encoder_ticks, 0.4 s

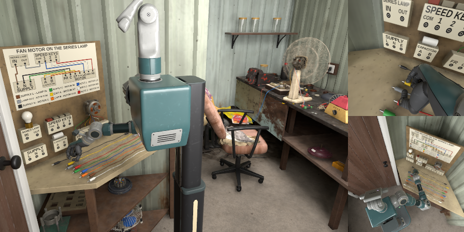R joints -32 33 28 108 29 -46 57, 375 -470 836, 35 25 -90, 57 -82 0, 10, tips 18 29 106, 18 65 108, 6 44 75, -10 40 66, -21 39 60. Torso joints 773. Base. Camera 248 788 1520, -31 -88 -35, -94 34 0
1679,2424,2370,3278,2373,1523,2695,10,18,29,106,18,65,108,6,44,75,-10,40,66,-21,39,60,773,0,0,2048

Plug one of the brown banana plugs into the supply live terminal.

1736,2389,2318,3225,2315,1547,2698,10,17,30,107,18,65,108,6,44,74,-10,40,66,-21,39,60,773,0,0,2048
